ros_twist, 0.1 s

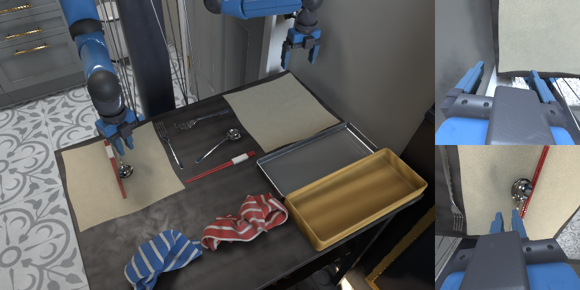R 424 -230 60, 0 0 -100, 37 -93 0, 21. L 339 413 100, 0 0 -100, -13 -99 0, 94. Base. Camera 1102 -251 790, -59 27 -76, 43 90 -1

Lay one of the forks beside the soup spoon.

right_twist: {linear: {x: 0.004, y: 0.035, z: 0.003}, angular: {x: 0.00, y: -0.02, z: 0.66}}
right_gripper: {position: 0.021}
left_twist: {linear: {x: 0.000, y: 0.000, z: 0.000}, angular: {x: 0.00, y: 0.00, z: 0.00}}
left_gripper: {position: 0.094}
cmd_vel: {linear: {x: 0.000, y: 0.000}, angular: {z: 0.00}}
